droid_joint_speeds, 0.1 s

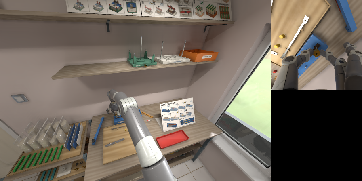R joints -9 62 3 54 -24 75 -45, 778 137 114, 0 0 -100, 81 58 0, 17, tips 0 -22 175, 30 95 176, 0 18 177, -30 95 176. Torso joints 794. Base. Camera 26 131 886, 81 -25 -53, -29 -96 0

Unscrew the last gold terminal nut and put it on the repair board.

[-0.02, -0.23, -0.01, 0.29, 0.04, -0.07, 0.13, 0.98, 0.000, 0.000, 0.000, 0.000, 0.000, 0.000, 0.000, 0.000, 0.000, 0.000, 0.000, 0.000, 0.003, 0.000, 0.000, 0.00]
